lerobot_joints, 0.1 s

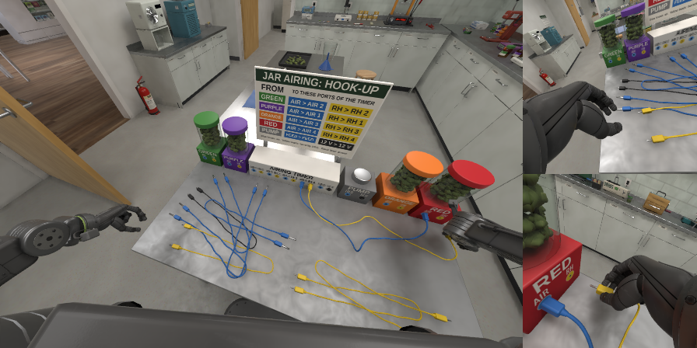R joints 60 82 -102 86 35 -56 151, 400 -632 53, 36 -9 -93, -24 -97 0, 8, tips 12 29 104, 20 50 105, 5 50 105, -9 35 47, -18 35 42. L joints 101 117 -127 123 83 -29 14, 332 398 141, 4 -37 -93, -100 -9 0, 21, tips 13 -22 105, 20 -56 106, 5 -56 105, -8 -34 56, -18 -33 50. Torso joints 839. Base. Head 4 50. Camera 130 4 654, 64 4 -77, 7 -100 0
{"right_j1.pos": 60.0, "right_j2.pos": 82.0, "right_j3.pos": -101.9, "right_j4.pos": 86.2, "right_j5.pos": 34.8, "right_j6.pos": -56.3, "right_j7.pos": 151.2, "right_grip.pos": 10, "right_thumb_x.pos": 12.4, "right_thumb_y.pos": 29.5, "right_thumb_z.pos": 103.8, "right_index_x.pos": 20.2, "right_index_y.pos": 50.0, "right_index_z.pos": 104.8, "right_middle_x.pos": 5.0, "right_middle_y.pos": 50.4, "right_middle_z.pos": 104.5, "right_ring_x.pos": -8.8, "right_ring_y.pos": 35.5, "right_ring_z.pos": 46.8, "right_little_x.pos": -18.3, "right_little_y.pos": 34.9, "right_little_z.pos": 42.5, "left_j1.pos": 100.9, "left_j2.pos": 117.3, "left_j3.pos": -127.5, "left_j4.pos": 123.4, "left_j5.pos": 83.4, "left_j6.pos": -28.7, "left_j7.pos": 14.2, "left_grip.pos": 26, "left_thumb_x.pos": 12.9, "left_thumb_y.pos": -22.3, "left_thumb_z.pos": 104.7, "left_index_x.pos": 19.6, "left_index_y.pos": -55.6, "left_index_z.pos": 105.6, "left_middle_x.pos": 5.3, "left_middle_y.pos": -56.0, "left_middle_z.pos": 105.4, "left_ring_x.pos": -8.5, "left_ring_y.pos": -33.7, "left_ring_z.pos": 55.7, "left_little_x.pos": -18.2, "left_little_y.pos": -32.6, "left_little_z.pos": 50.3, "t1.pos": 838.6, "forward.pos": 0.0, "left.pos": 0.0, "turn_left.pos": 0.0, "pan.pos": 3.9, "tilt.pos": 50.0}

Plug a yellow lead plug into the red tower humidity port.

{"right_j1.pos": 59.6, "right_j2.pos": 79.6, "right_j3.pos": -101.5, "right_j4.pos": 83.1, "right_j5.pos": 35.4, "right_j6.pos": -56.2, "right_j7.pos": 151.1, "right_grip.pos": 0, "right_thumb_x.pos": 15.6, "right_thumb_y.pos": 55.4, "right_thumb_z.pos": 91.0, "right_index_x.pos": 17.6, "right_index_y.pos": 36.4, "right_index_z.pos": 98.9, "right_middle_x.pos": 4.7, "right_middle_y.pos": 37.6, "right_middle_z.pos": 98.7, "right_ring_x.pos": -9.0, "right_ring_y.pos": 35.7, "right_ring_z.pos": 46.6, "right_little_x.pos": -17.7, "right_little_y.pos": 34.1, "right_little_z.pos": 43.2, "left_j1.pos": 100.9, "left_j2.pos": 117.4, "left_j3.pos": -127.5, "left_j4.pos": 123.4, "left_j5.pos": 83.5, "left_j6.pos": -28.7, "left_j7.pos": 14.0, "left_grip.pos": 26, "left_thumb_x.pos": 13.0, "left_thumb_y.pos": -22.1, "left_thumb_z.pos": 104.7, "left_index_x.pos": 19.6, "left_index_y.pos": -55.8, "left_index_z.pos": 105.7, "left_middle_x.pos": 5.2, "left_middle_y.pos": -55.5, "left_middle_z.pos": 105.2, "left_ring_x.pos": -8.5, "left_ring_y.pos": -33.9, "left_ring_z.pos": 56.1, "left_little_x.pos": -18.1, "left_little_y.pos": -32.6, "left_little_z.pos": 50.3, "t1.pos": 838.6, "forward.pos": 0.0, "left.pos": 0.2, "turn_left.pos": 0.0, "pan.pos": 3.9, "tilt.pos": 50.0}
